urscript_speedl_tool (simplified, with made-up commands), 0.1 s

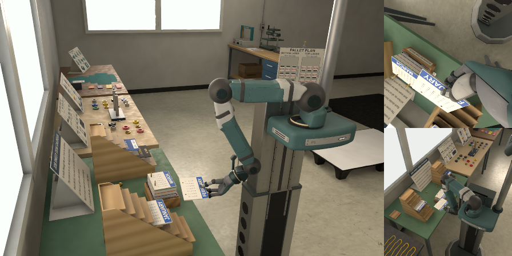R 67 781 1197, -100 5 -6, 4 99 11, 0, tips 15 40 124, 21 54 124, 4 54 125. Base. Camera 1750, 1 38 92, 100 -2 0

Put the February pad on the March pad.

speedl(in_tool([0.000, 0.000, 0.000, 0.00, 0.00, 0.00]), a=5)
rq_move(255)
set_thumb([0.000, 0.000, 0.000])
set_index([0.000, 0.000, 0.000])
set_middle([0.000, 0.000, 0.000])
set_base([-0.292, 0.000, 0.00])
